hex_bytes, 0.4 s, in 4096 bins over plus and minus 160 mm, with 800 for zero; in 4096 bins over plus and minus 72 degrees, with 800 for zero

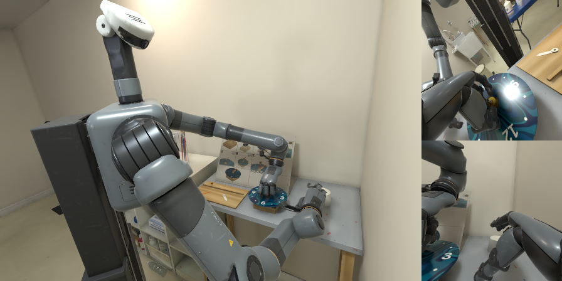R 330 515 720, 7 60 80, 72 -59 38, 96, tips 17 -13 122, 29 104 124, 6 107 125, -18 107 121. L 198 535 794, 1 100 0, 63 -1 77, 13, tips 18 -25 107, 26 -67 109, 6 -43 75, -13 -40 66. Base. Camera 592, -3 30 95, 99 11 0

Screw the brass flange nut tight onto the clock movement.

8008008008008008000008008008008008008008008008008008008008098297FE7F880C2CFDC5800800800800800800800800800800800800800800800
